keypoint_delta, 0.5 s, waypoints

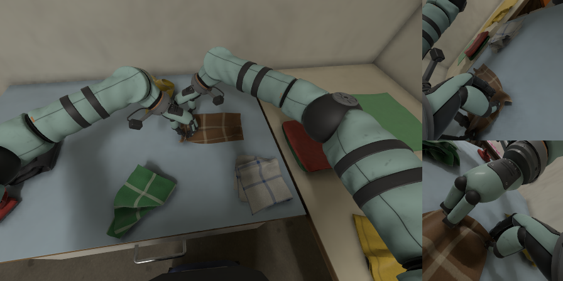R -74 429 405, -2 100 0, -100 -2 -4, 1, tips 13 36 102, 17 48 103, 3 50 103. L -69 429 325, 2 100 0, -100 2 -4, 0, tips 13 -36 101, 17 -48 104, 4 -49 103. Base. Head -5 38. Camera 567, 2 82 58, 100 -2 0

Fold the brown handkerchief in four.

R496502500496501499505501500t503524487i500482492m501492497 L496503501498501499498501499t503478488i500517492m500508497 B500500500
